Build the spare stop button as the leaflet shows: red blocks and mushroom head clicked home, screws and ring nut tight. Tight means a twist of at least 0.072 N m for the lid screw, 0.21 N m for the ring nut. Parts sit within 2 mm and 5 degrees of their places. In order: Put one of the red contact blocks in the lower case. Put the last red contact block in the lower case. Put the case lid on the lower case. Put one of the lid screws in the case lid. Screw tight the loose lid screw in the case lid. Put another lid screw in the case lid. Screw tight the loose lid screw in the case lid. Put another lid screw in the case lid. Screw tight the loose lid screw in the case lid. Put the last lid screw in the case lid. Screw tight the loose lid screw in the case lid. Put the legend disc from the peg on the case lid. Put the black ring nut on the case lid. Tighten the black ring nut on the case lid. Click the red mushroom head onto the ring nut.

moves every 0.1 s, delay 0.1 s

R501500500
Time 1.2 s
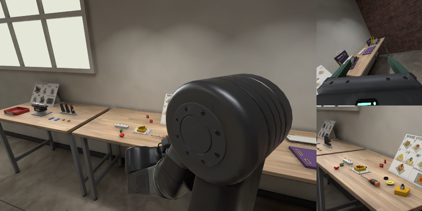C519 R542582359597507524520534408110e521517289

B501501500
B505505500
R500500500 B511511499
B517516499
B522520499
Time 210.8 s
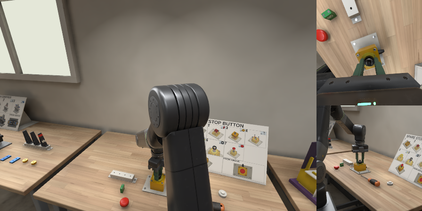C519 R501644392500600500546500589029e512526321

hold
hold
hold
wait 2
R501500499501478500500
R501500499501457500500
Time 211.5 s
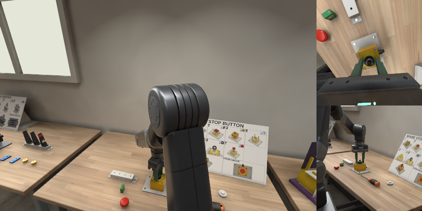C519 R501644392500600500542500591037e512526321

R501499499500450500500
R501499499500453500500
R500499499500471500500
R500499499500490500500
hold
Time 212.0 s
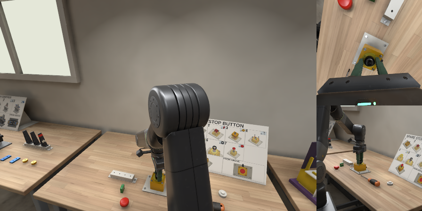C519 R501644392500600500470500595037e512526321

R501500499500500500463
hold
hold
hold
hold
hold
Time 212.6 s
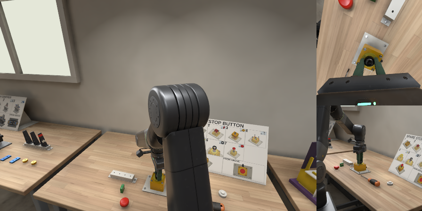C519 R501644392500600500470500595029e512526321

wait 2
R501499499500522500500
R501499499500544500500
R501499499500552500500
R500499499500549501500
R500499499500531501500
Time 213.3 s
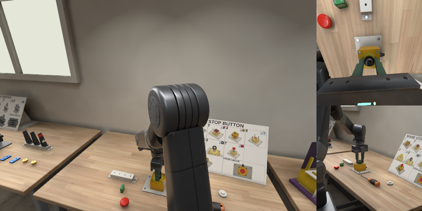C519 R501644392500600500537500593032e512526321

R501499499500512500500
hold
hold
R501499499500500500510
R501499499500500500507
hold
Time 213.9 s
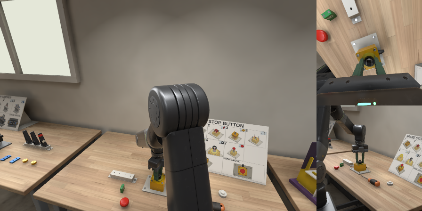C519 R501644392500600500546500589039e512526321

hold
hold
hold
R500500499501478500500
R500500499501456500500
R501499499500450500500
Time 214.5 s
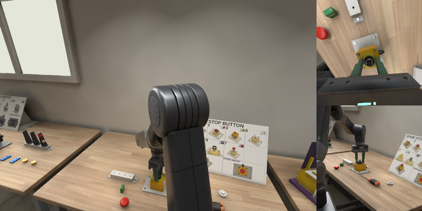C519 R501644392500600500534500594038e512526321

R501499499500453500500
R501499499500471500500
hold
R501499499500499500500
R500500499500500500463
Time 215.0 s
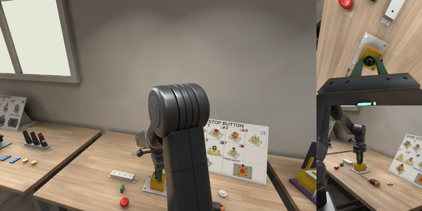C519 R501644392500600500470500595038e512526321

hold
hold
R501499499
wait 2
R501499499500522500500
R501499499500544500500
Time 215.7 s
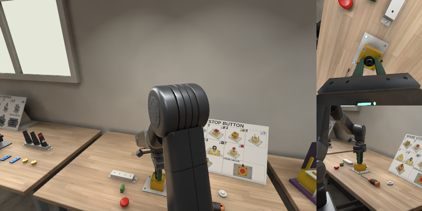C519 R501644392500600500470500595031e512526321

R501499499500550500500
R501499499500548500500
R501499499500531500500
hold
hold
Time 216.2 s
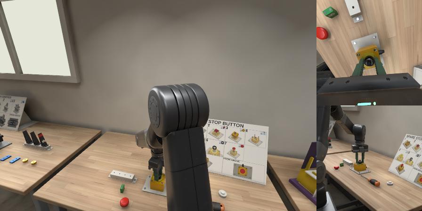C519 R501644392500600500544500590031e512526321

hold
R500499499501501500510
hold
hold
hold
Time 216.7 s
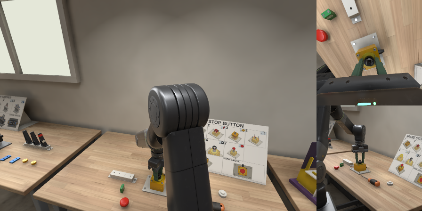C519 R501644392500600500546500589041e512526321

hold
hold
R501489499
R500478498500498501500
R495471495501491501500
R489472491503481500505
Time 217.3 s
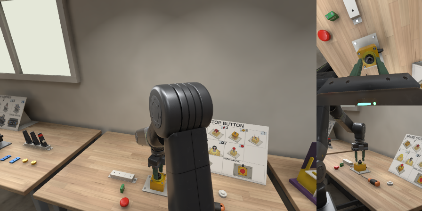C519 R500638391500600501544500590041e513524316

R480485485505467499500
R474501481506455498509
R471508479506450497500
R470509478507450496504
R471509478508451495500
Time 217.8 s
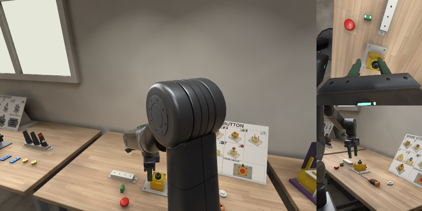C519 R489634383499600509479491597050e513521307

R471509478507451493504
R471508479507451492500
R471509479507451491504
R471511479507452490500
R472514481507455490500
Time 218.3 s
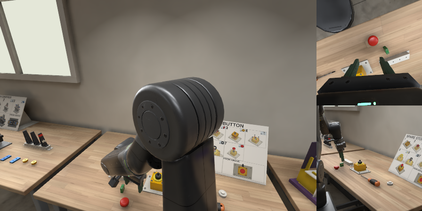C519 R473639371498597523408490537062e509520300

R482518488505470493500
R492520496502485497500
R497513500
R500504500500499500500
hold
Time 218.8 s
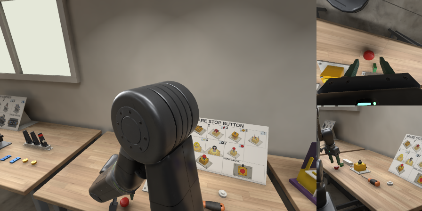C519 R464648366496596529401500488062e502522301

hold
hold
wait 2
R501499501
hold
hold
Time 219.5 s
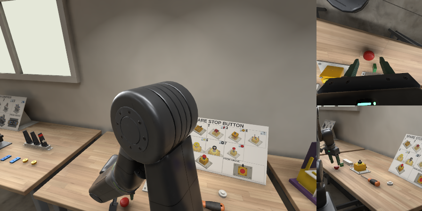C519 R464648366497596529401500488062e502522302

hold
R502509501
R502517502501500500490
R501520503
R500517502
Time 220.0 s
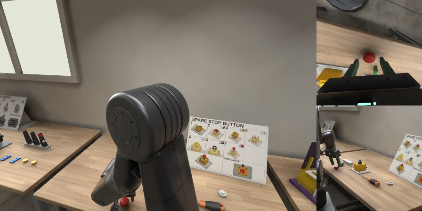C519 R464653367497596529401500488062e499523304

R501510501
hold
hold
R501500500500500500460
R501500500500500500460
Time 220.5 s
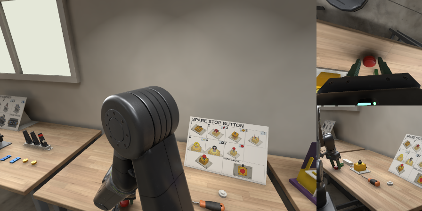C519 R464657367497595530401500488041e495525307

R501500500500500500490
R501500500500500500490
R501500500500500500490
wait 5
R501490500
R502479501
R511470506
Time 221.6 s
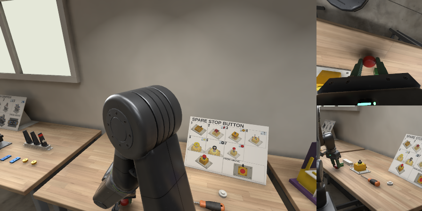C519 R464654367497596529401500488039e497525306

R521466513500499500500
R533471520500497500500
R542479527500496500500
R546483529500496500500
R547482529500496499500
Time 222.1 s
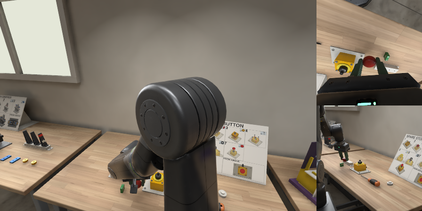C519 R480639378494596529401499483039e511520301

R545483528501496499500
R541485526501497499500
R530494518500498499500
R518504511
R508505505
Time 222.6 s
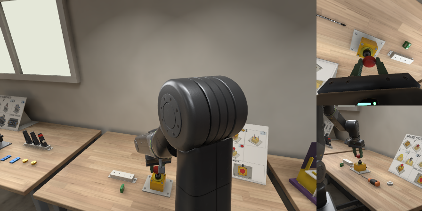C519 R500633391493596528403500477039e518519303

hold
hold
hold
R501500499500499500500
R501501499
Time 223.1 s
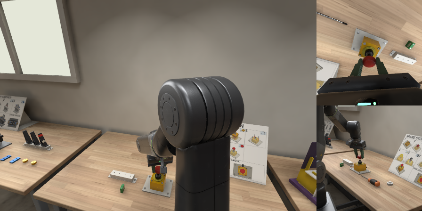C519 R501634392493596529403500477039e517520305

R501503500
R500505500
R500505499
R500504499
R501504499
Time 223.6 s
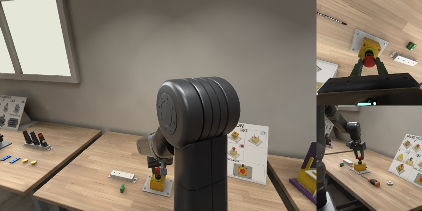C519 R501636392493596529403500476039e517520306

R501505499
R501507499
R501509499
R501510499
R501511499
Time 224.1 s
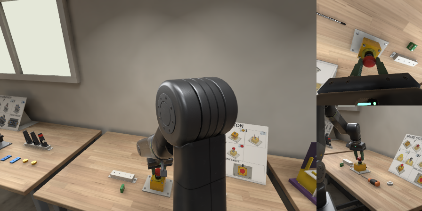C519 R501638393493595530403500476039e516520307

hold
R501506499
R501503499
R501501499
R501499499
R501497499
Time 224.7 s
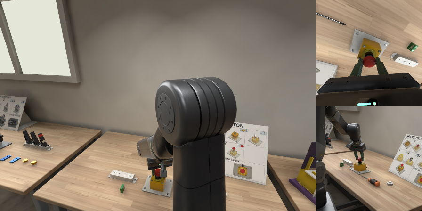C519 R501638392493595529403500476039e516521307

hold
hold
R501497499500500500518
hold
hold
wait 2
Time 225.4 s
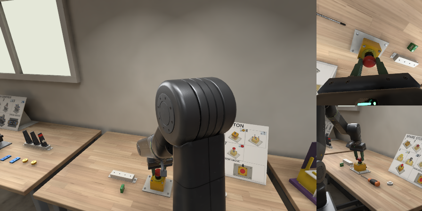C519 R501638392493596528403500476042e516521307

R501500499
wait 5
R500500499
hold
hold
R501491498
R501482498
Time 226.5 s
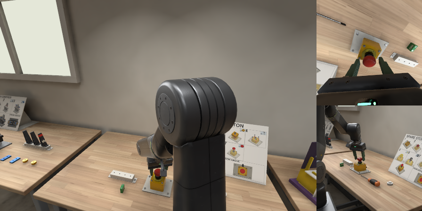C519 R501637392493596528403500476057e517520306

R501477495
R502474492500500500506
R504470484
R506468476500500500511
R507468472
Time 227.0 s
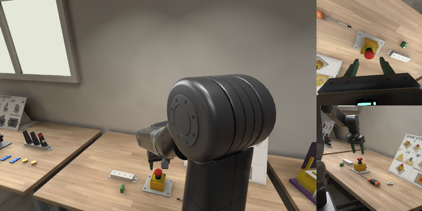C519 R502623387493596528403500476068e521518296

R506470472
R505476478500500500500
R504484485
R502493492
R501498498500500500503
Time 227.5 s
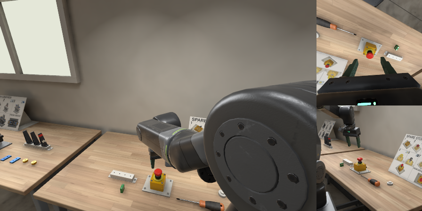C519 R505610375493595529403500476068e529517277

hold
hold
hold
hold
hold
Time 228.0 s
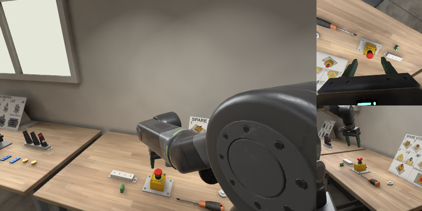C519 R505610375493595529403500476071e530517276

hold
hold
hold
R500500500
hold
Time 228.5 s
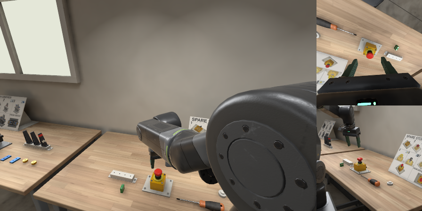C519 R505610375493595529403500476071e530517276

hold
hold
hold
hold
hold
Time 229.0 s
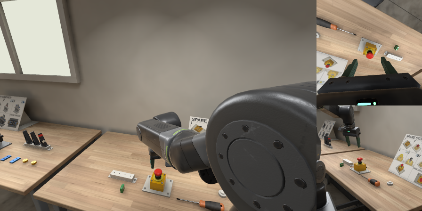C519 R505610375493595529403500476071e530517276

done
